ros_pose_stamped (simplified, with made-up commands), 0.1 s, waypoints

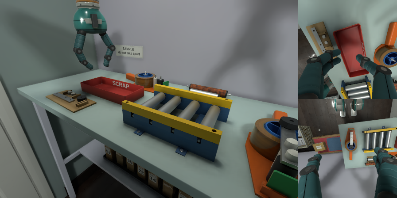R 408 -33 268, 0 0 -100, 0 100 0, 126, tips 0 -75 146, 12 74 147, -12 74 147. L 427 466 103, 0 0 -100, 96 -28 0, 37, tips 0 30 145, 12 -24 147, -12 -24 146. Base. Camera 165 56 190, 72 55 -42, 61 -79 0
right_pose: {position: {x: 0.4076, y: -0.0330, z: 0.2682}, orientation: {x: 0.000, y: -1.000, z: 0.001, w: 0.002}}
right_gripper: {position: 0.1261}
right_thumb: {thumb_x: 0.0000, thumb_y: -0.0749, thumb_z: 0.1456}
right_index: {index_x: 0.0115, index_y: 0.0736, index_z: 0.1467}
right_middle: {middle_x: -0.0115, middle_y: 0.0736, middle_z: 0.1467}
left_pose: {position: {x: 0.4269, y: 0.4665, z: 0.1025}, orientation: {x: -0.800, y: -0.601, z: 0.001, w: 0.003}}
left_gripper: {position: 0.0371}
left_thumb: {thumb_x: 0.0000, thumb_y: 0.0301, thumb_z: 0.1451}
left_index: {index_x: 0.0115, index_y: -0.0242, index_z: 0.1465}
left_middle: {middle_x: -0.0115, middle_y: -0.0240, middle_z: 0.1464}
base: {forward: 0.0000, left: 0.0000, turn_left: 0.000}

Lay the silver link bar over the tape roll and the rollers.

right_pose: {position: {x: 0.4077, y: -0.0331, z: 0.2681}, orientation: {x: 0.000, y: -1.000, z: 0.000, w: 0.000}}
left_pose: {position: {x: 0.3627, y: 0.4978, z: 0.0995}, orientation: {x: -0.756, y: -0.655, z: 0.002, w: 0.002}}
left_gripper: {position: 0.0262}
left_thumb: {thumb_x: 0.0000, thumb_y: 0.0206, thumb_z: 0.1430}
left_index: {index_x: 0.0115, index_y: -0.0160, index_z: 0.1450}
left_middle: {middle_x: -0.0115, middle_y: -0.0158, middle_z: 0.1449}
base: {forward: 0.0006, left: -0.0004, turn_left: 0.001}
